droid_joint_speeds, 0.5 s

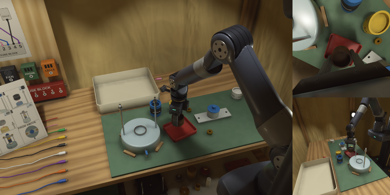R joints -21 55 79 0 46 -31, 532 183 891, 0 0 -100, 79 -62 0, 57. Torso joints 582. Base. Camera -299 498 1761, 75 -16 -64, -24 -97 -5

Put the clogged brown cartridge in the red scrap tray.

[0.02, 0.15, 0.03, 0.00, -0.19, -0.02, 0.56, 0.000, 0.000, 0.000, 0.000]
